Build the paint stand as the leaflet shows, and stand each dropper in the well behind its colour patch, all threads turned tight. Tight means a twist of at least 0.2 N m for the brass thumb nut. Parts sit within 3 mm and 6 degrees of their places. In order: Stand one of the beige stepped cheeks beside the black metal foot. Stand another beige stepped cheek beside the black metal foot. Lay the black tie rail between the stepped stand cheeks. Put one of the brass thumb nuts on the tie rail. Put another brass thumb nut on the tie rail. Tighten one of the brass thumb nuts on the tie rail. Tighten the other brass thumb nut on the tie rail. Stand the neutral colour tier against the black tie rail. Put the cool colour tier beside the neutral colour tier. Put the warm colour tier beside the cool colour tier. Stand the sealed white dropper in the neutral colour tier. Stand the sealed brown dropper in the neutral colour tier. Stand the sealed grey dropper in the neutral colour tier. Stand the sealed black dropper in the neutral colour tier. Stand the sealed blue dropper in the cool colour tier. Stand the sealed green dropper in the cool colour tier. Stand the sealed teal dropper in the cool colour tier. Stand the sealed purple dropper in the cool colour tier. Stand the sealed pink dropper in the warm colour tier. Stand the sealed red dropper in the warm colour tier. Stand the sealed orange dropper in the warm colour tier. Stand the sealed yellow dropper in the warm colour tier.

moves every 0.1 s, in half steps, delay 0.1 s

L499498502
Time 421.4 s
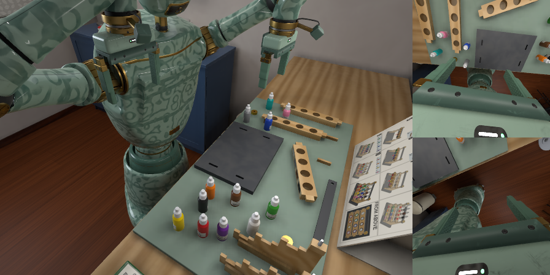C539 R465562370500600501437501422110e414543333 L552574411499600500437500422110e567530482

R497492501e492488504 L497492501e491484503
R497476503e482468511 L497476503e479458508
R494462505499500497500e478452516 L495460503e472440510
R494458505e480448517 L495456503e472440508
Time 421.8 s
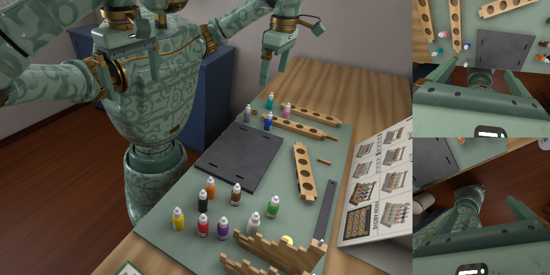C539 R465559370500600501437501422110e413540334 L552570411499600501437500422110e565526482

R500468500500500500500e486458512 L500466500e482456505
R505484497e494476506 Le492480500
R505496497 L505500497
hold
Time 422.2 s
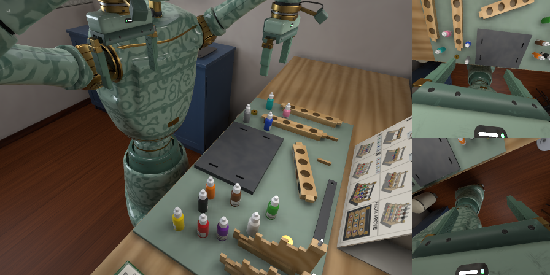C539 R465553371500600501437501422110e410532337 L552565411499600501437500422110e561517483

R498498499500500500500
R497498501
hold
R499498502 B502497503
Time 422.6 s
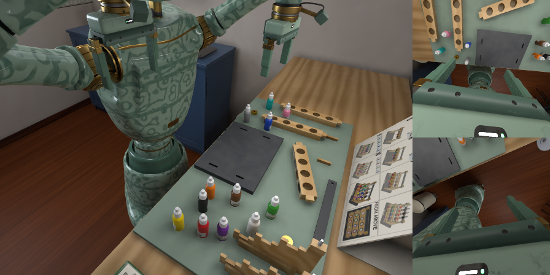C539 R465553370500600501437501422110e410532337 L552565411499600500437500422110e561517483

B507492508
B512486515
B516481521
B520477525
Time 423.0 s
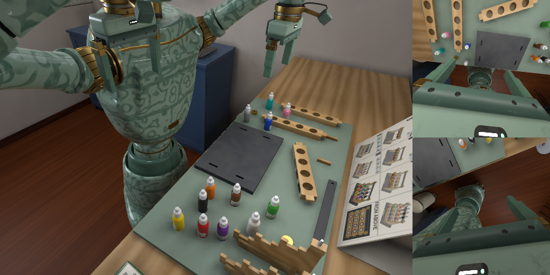C539 R468553366500600501439501420110e413532332 L554565409499600500440500420110e561517482

B521475526
B520476525
L497498501 B519479523
B515484518
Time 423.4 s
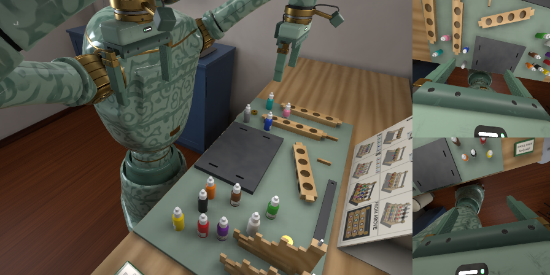C539 R476553355500600501445501416110e424532317 L559565404499600500446500416110e560517478

B509489511
hold
hold
hold
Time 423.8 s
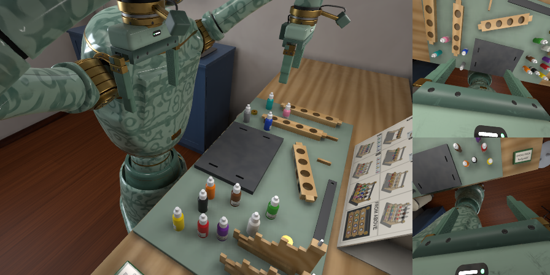C539 R480553351500600501448501415110e429532310 L561565402499600500448500415110e560517475

hold
hold
hold
hold
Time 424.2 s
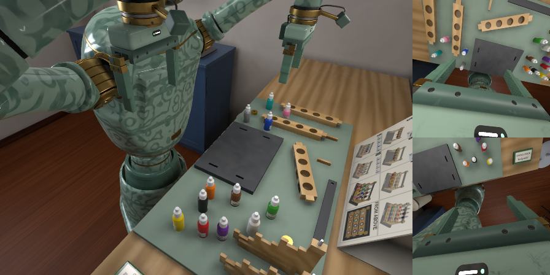C539 R480553351500600501448501415110e429532310 L561565402499600500448500415110e560517475

hold
hold
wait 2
R499500502501502498500
R501502504503504497500
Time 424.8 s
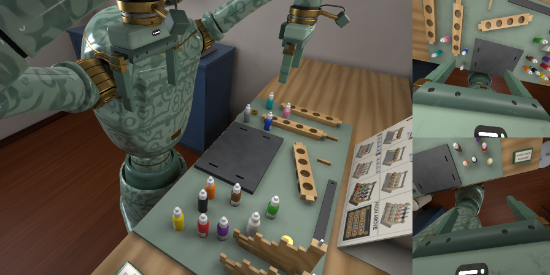C539 R480553351500600501448501415110e429532310 L561565403499600500448500415110e560517475

R502502507505506497500e496500501
R504504508506508495500
R505504512508512494500e487502500
R506504514513514493500e485502502
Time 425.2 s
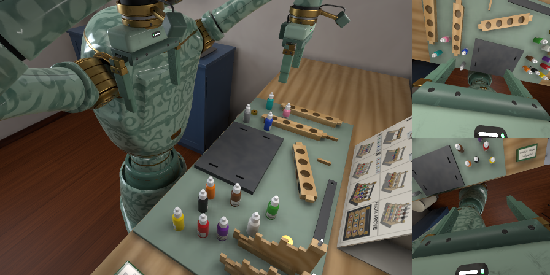C539 R481554352503600504443505418110e428532310 L561565403499600500448500415110e560517475

R507504519514516494500e485504500
R509504526517518493500e486508498
R509504530521522492500e484508499
R510500536528524492500e478512497
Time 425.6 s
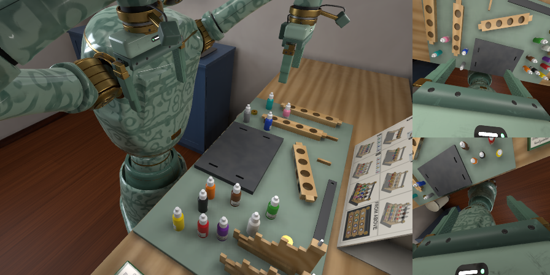C539 R482555357509599514434517427110e426533310 L561565403499600500448500415110e560517475

R512496543533528494500e481508500
R512492548537532495500e481510500
R514486555545536497500e477514499
R515478561552540500500e473518498
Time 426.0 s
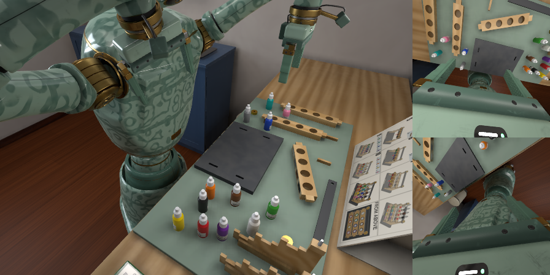C539 R485555364517593531423532445110e422535310 L561565403499600500448500415110e560517475

R514468563558542503500e473516500
R513456565564546509500e473518500
R516444564572546516500e474524496
R518432558581548521500e473524500
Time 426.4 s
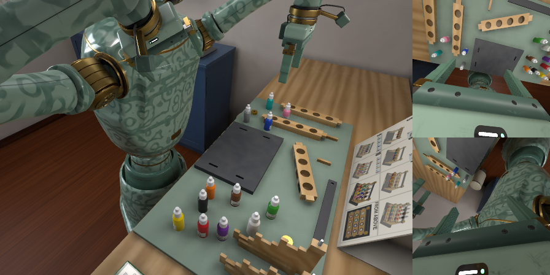C539 R488547379530572562410543493110e417538310 L561565403499600500448500415110e560517475

R521420548588550527500e471526499
R522410536594550535500e470524501
R526400518602546542500e470526501
R528396498607542546500e474528502
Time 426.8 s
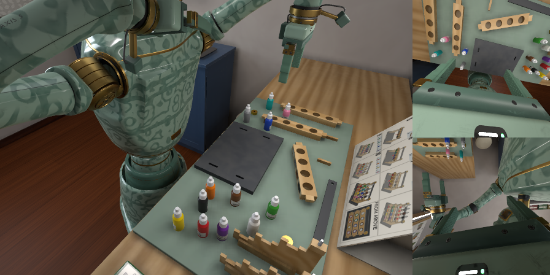C539 R492533387543539582410517539110e412542310 L561565403499600500448500415110e560517475

R532398477612540551500e475532501
R538402453619536556500e474528502
R541412429626532558500
R548428406630528559500
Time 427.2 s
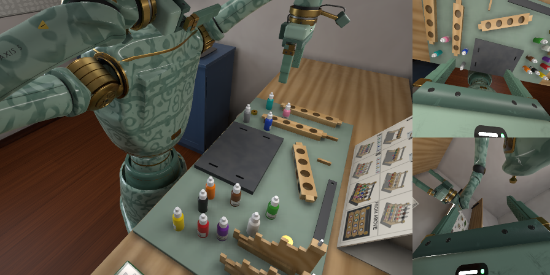C539 R500510381564486576435438544110e407547310 L561565403499600500448500415110e560517475

R553454389628526559500
R561480379628524559500
R564508375625526558500
R565542380616528557500
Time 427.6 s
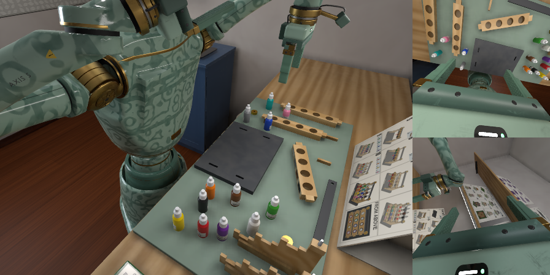C539 R512502358586464537473407474110e404550311 L561565403499600500448500415110e560517475

R561568391606530558500
R552590407595530559500
R540604425586532560500
R527616441577532562500
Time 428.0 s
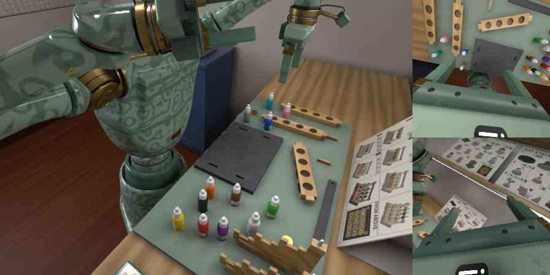C539 R524517336600491499494443418110e406548310 L561565403499600500448500415110e560517475

R510622455569532561500
R494624471563532561500
R480620483556532561500e530476499
R466610496550532562500e530480497
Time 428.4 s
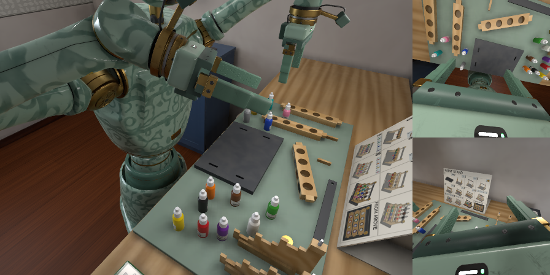C539 R525543328591538484488486402110e410543310 L561565403499600500448500415110e560517475

R455598505542530559500
R448586511537526557500
R443574516531522556500
R440562519526520552500e523484501
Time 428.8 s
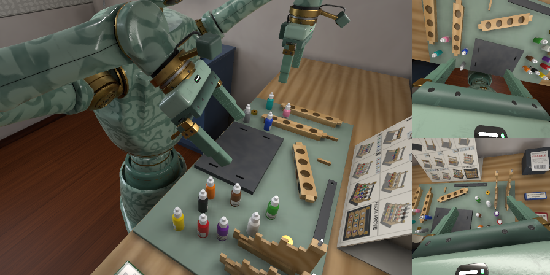C539 R516563329564575485469508405110e415540310 L561565403499600500448500415110e560517475

R439550521521518548500e523488499
R441540521517516545500e523486501
R445528521514512542500e522482503
R450520518512510537500e522486503
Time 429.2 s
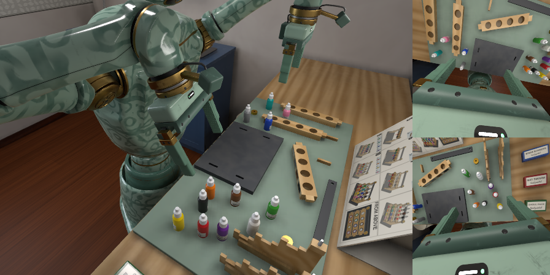C539 R503573333534594492455509411110e419537310 L561565403499600500448500415110e560517475

R457514516511508533500e516490501
R462510513508504530500e516490501
R467506511507504525500e513494500
R472504510504504520500e510494501
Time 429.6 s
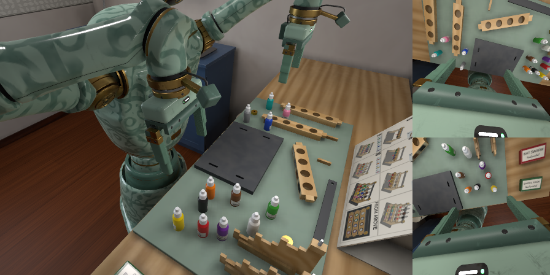C539 R496576336514599497450504414110e422535310 L561565403499600500448500415110e560517475

R476502509503502516500e510496501
R483500507503500511500
R491500503501500509500
R495500503
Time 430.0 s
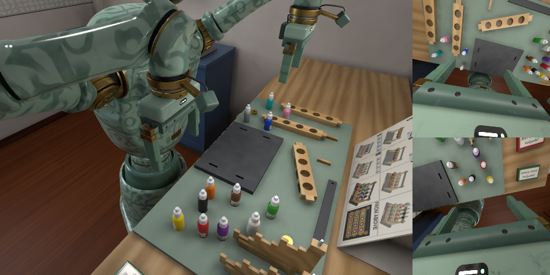C539 R491577338501600500448501415110e424534310 L561565403499600500448500415110e560517475

R497498501
hold
hold
hold
R520506489500500500460 L505508525500500500460
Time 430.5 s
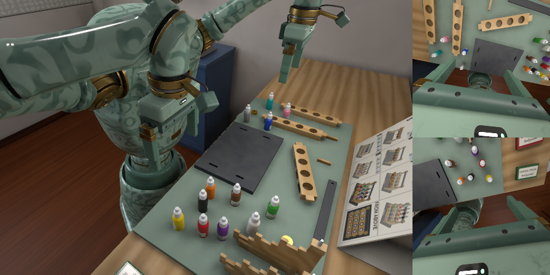C539 R490577338500600500448500415110e424534310 L561565403499600500448500415110e560517475

R541512475500500500460 L510516549500500500460
R566524464500500500460 L517532574500500500460
R579534455501500498460 L521542588500500500465
R584540451501500498468 L521548594
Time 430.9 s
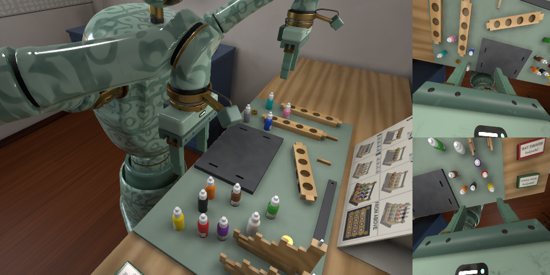C539 R500580332499600500448500415053e430534309 L564570414500600500448500415046e562520485

R586540447 L520550596
R585540449 L520550596
R585540449 L522548597
R587540450 L522550597
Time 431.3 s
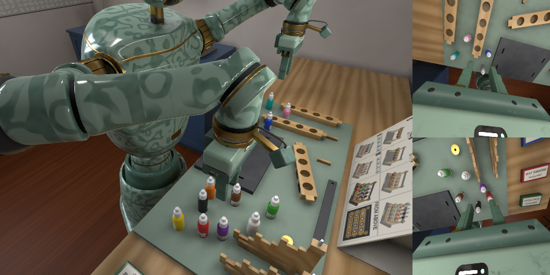C539 R518589321499600501448501415036e445537309 L568580434500600500448499415036e565528504

R585540449 L521550594
R577538453 L517546581
R564532461 L514538563
R546526472499502497500 L508522536
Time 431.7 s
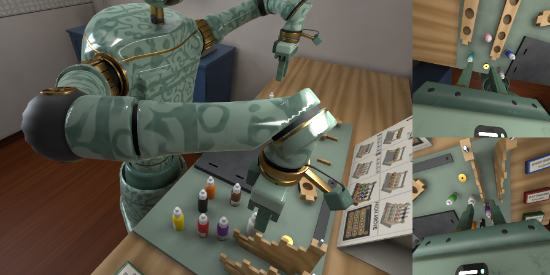C539 R535597311499600501448501415036e460543311 L573590452499600500448499415036e562540522

R528518484
R511508491
L498498499500500500500
R500498500
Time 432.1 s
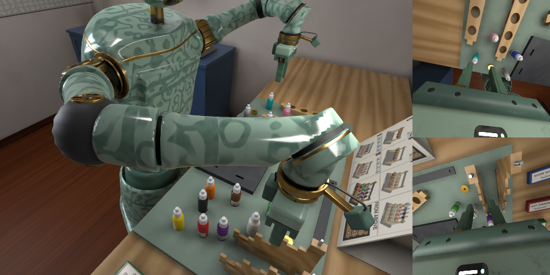C539 R540601308500600501447501415036e467546313 L573592454499600500448500415036e561543526

hold
hold
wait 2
R498496499
hold
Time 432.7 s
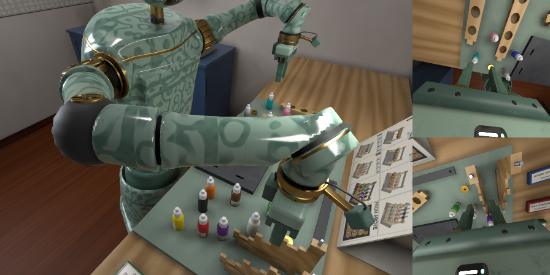C539 R540601308500600500447501415036e467546313 L573592454499600500448500415036e561543526

hold
hold
R498512499
R498528499
R498546499
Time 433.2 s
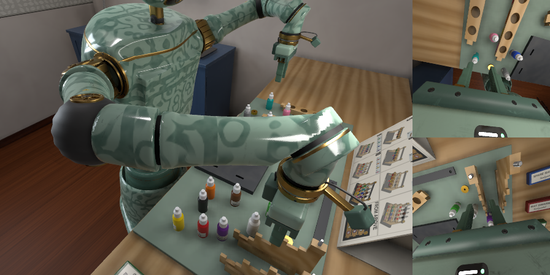C539 R540601308500600500447501415036e467546313 L573592454499600500448500415036e561543526

R498558499
R497552501498498499500
R499538502
R499524502
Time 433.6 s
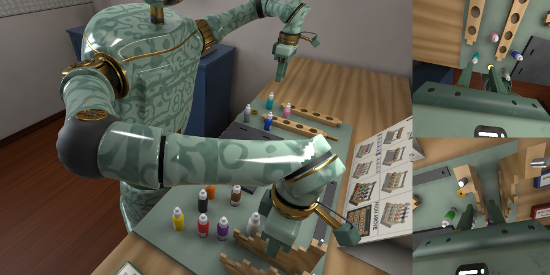C539 R540612308500600500447500415036e467551311 L573592454499600500448500415036e561543526

R500514500
R498506499
hold
hold
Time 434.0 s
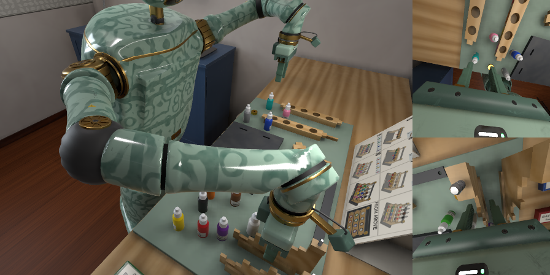C539 R540616308500600500447500415036e467553311 L573592454499600500448500415036e561543526

hold
R499498502500500500464
hold
hold
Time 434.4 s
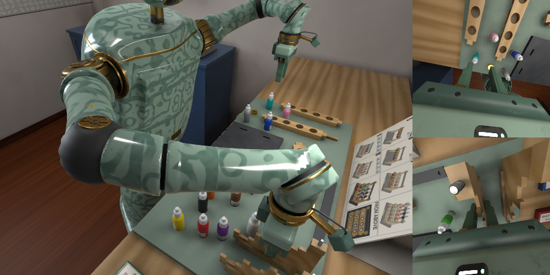C539 R540616308500600500447500415006e467553311 L573592454499600500448500415036e561543526

R498500499
R498488499
R498470499
R501442504
R500418513
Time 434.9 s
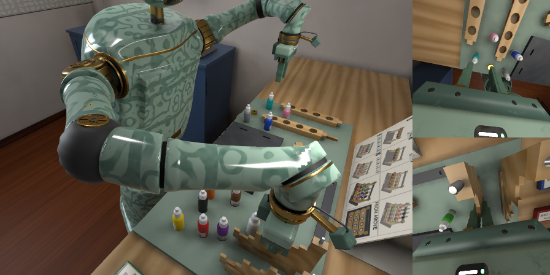C539 R540613308500600500447500415006e467552311 L573592454499600500448500415036e561543526

R503406532
R504406554
R507428580
R510462604e518460522
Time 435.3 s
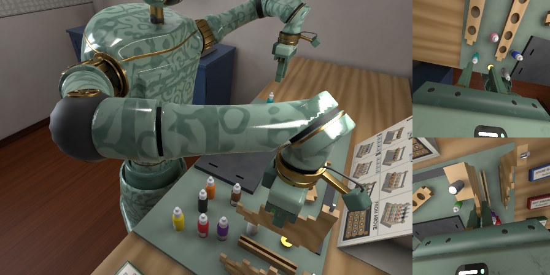C539 R540595314501600500447500415006e467543314 L573592454499600500448500415036e561543526

R509492618e525468527
R510502623
R510508623
R511510621
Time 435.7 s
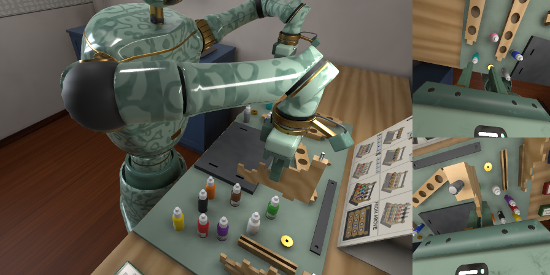C539 R542591334500600499447499415006e472535319 L573592454499600500448500415036e561543526

R509516620
R509520620
R511520621 L499500502
R511520621
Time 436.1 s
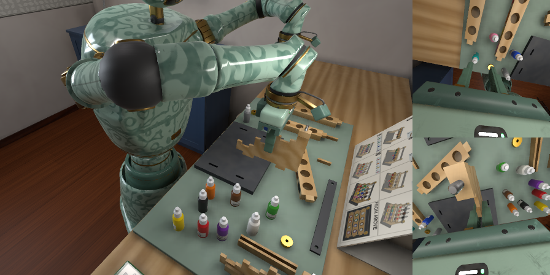C539 R545594362500600499447499415006e482532327 L573592454499600500448500415036e561543526

R511518621
R509518618503500499500
R511518619
R511520621
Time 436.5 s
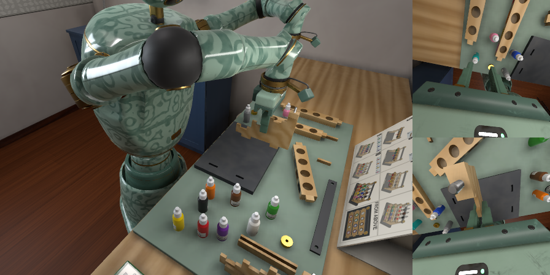C539 R547598387500600499447500415006e493531341 L573592455499600500448500415036e561543526

R510524610
R508528588
R505528558
R504524528
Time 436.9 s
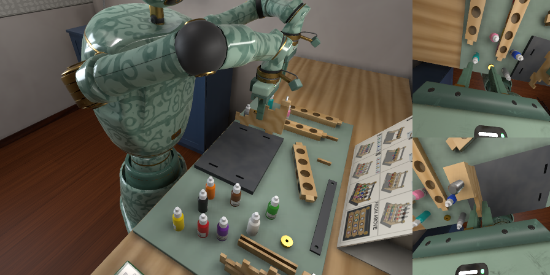C539 R549604409500600500447500415006e502533356 L574592455499600500448500415036e561543526

R501516511
hold
hold
hold
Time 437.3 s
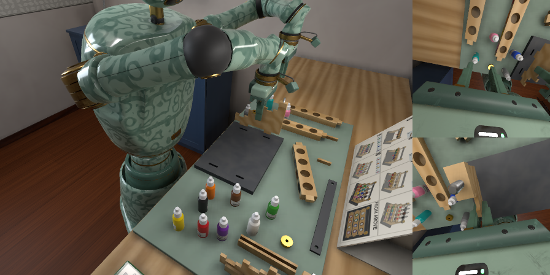C539 R550607413500600500447501415006e504535359 L573592455499600500448500415036e561543526

R499512502
R501522503
R499522502
R500516500
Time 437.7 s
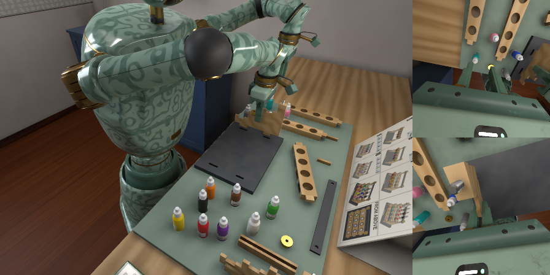C539 R550610413500600500447500415006e505537359 L573592455499600500448500415036e561543526

R498512499
R500508500
R499508502
R499512502
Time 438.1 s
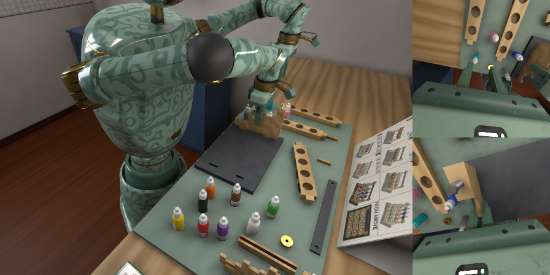C539 R550613413500600500447500415006e505539359 L573592455499600500448500415036e561543526

R498512499
R498510499
R498506499
hold
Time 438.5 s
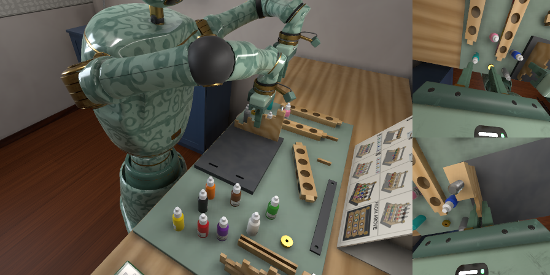C539 R550615414501600500447501415006e506540359 L573592455499600500448500415036e561543526

hold
R500504500500500500530
hold
hold
hold
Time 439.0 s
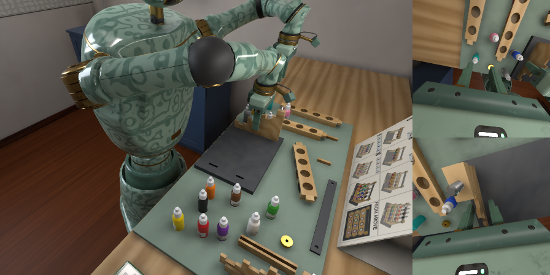C539 R550616414500600500447501415036e506540359 L573592455499600500448500415036e561543526

R498484499 L492506500500492500500
R499458497 L480520496500478500500
R496428486 L465540491500464500500
R494404471 L453560490500450500500
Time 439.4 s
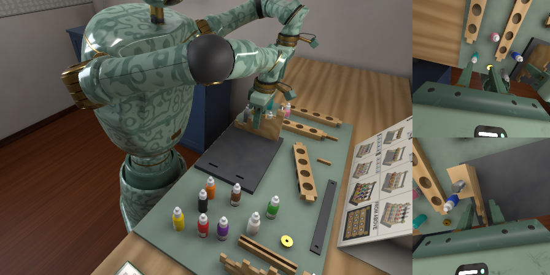C539 R550612413501600500447501415036e505538359 L572594454499600500454500411036e561543526

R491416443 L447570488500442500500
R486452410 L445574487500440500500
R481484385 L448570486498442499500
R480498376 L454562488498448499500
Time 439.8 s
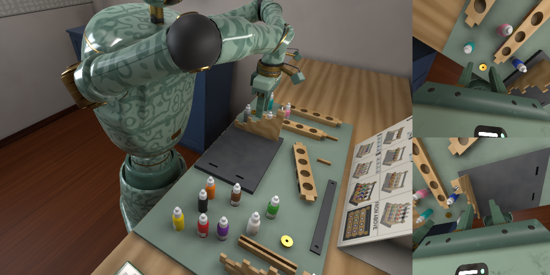C539 R548597402501600501447501415036e498530350 L562608452499600501492501400036e563545524

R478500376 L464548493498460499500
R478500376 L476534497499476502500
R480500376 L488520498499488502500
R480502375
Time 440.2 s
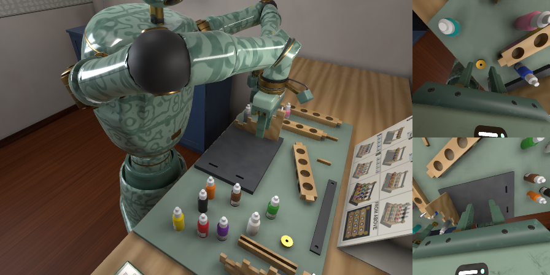C539 R544596376501600501447501415036e486531332 L554619450500600500521500402036e566547520

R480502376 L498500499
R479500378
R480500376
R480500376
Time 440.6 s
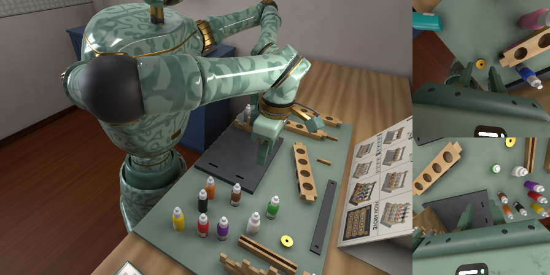C539 R540596350501600501447501415036e474536320 L553621450499600500523500403036e566548520

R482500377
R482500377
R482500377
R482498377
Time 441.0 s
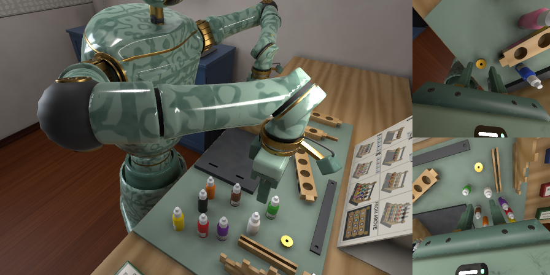C539 R536596324501600501447501415036e464541313 L553621450499600500523500403036e566548520

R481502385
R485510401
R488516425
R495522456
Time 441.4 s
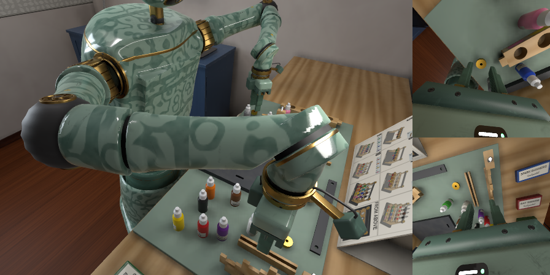C539 R532597301501600501447501415036e460545310 L553621450499600500523500403036e566548520

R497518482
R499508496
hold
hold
